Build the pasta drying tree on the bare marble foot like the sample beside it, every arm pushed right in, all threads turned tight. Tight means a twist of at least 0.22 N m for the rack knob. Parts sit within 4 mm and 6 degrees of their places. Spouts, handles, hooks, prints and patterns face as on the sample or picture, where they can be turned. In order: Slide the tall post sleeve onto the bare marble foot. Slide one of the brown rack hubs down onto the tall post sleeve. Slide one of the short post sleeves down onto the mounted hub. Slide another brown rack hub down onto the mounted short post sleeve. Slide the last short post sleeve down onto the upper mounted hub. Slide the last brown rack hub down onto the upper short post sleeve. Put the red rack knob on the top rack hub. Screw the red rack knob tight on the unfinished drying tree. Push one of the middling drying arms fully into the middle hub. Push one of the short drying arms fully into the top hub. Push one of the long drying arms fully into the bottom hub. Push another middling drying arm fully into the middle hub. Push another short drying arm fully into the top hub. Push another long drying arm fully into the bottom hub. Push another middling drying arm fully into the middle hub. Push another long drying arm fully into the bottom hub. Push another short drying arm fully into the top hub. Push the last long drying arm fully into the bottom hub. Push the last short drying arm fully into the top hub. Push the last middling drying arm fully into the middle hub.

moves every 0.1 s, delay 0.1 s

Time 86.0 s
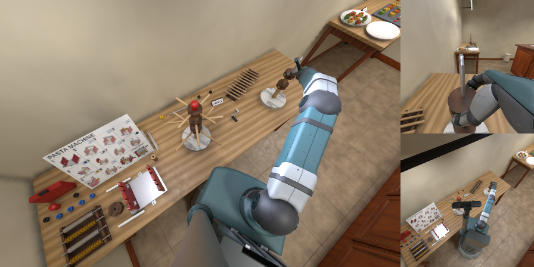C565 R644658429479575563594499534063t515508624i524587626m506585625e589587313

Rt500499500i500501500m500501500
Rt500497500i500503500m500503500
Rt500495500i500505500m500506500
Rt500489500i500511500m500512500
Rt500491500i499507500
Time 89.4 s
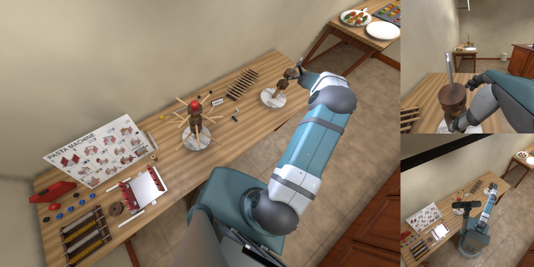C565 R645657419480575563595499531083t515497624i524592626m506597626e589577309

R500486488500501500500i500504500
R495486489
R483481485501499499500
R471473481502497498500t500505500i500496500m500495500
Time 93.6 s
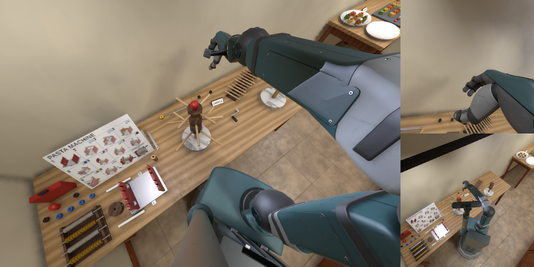C565 R508587368469590529505471596046t515516625i524577626m506577626e549527243

R452516472503484494500
R453520471503484495500
R454524471503485496500
R455528470503485497500
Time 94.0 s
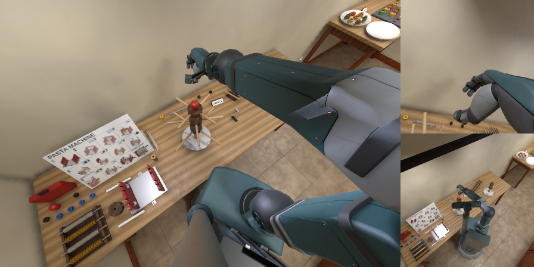C565 R488595356470592526480467592046t515516625i524577626m506577626e549527242

R457531470504486498500
R459532470504487499500
R462535469503487499500
R463537469502488500500
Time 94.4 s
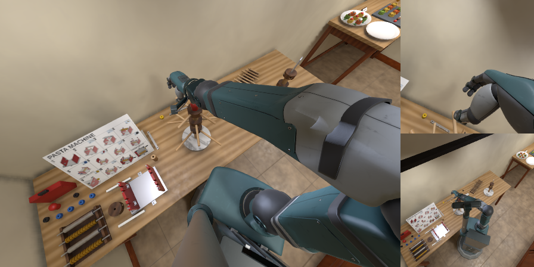C565 R471608344468591525461463584046t515516625i524577626m506577626e546527246

R465539470502489501500
R467541470502490501500
R469542471502491502500
R471543471501491503500
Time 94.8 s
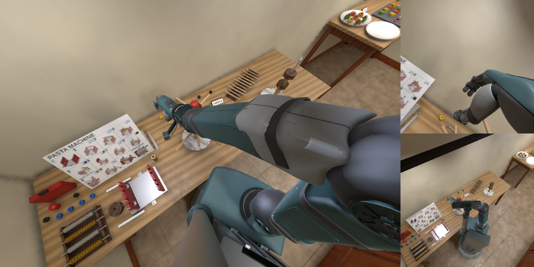C565 R457626332464590523448460576046t515516625i524577626m506577626e538528254

R473544472500492503500
R476545473500493504500
R478547473499494505500
R479548474498495505500
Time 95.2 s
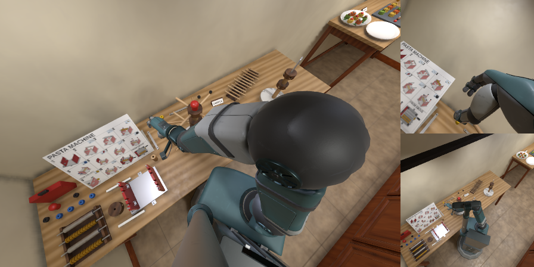C565 R445645321457588519442457569046t515516625i524577626m506577626e523534264

R481548476497496505500
R483549477496497506500
R485551477494499508500
R488552479492500508500
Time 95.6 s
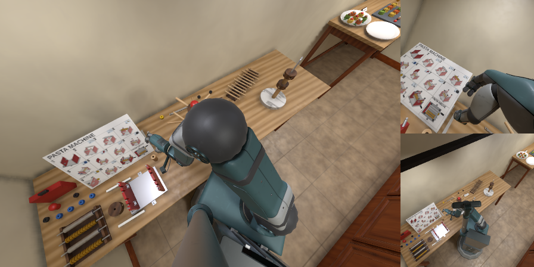C565 R437667310449585512442455569046t515516625i524577626m506577626e503548274

R491553481490502509500
R495554484488504511500
R500554489483507513500
R505551494479510514500
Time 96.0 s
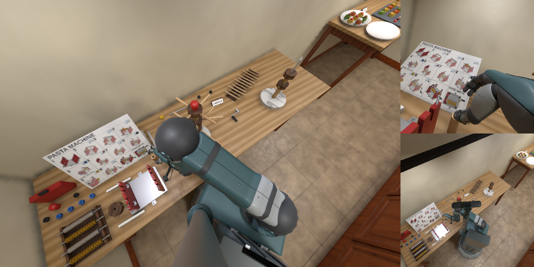C565 R433690302436577501452460578046t515516625i524577626m506577626e485571281

R512541502478512513500
R517529509477514513500
R521517515477516513500
R522509519478516511500
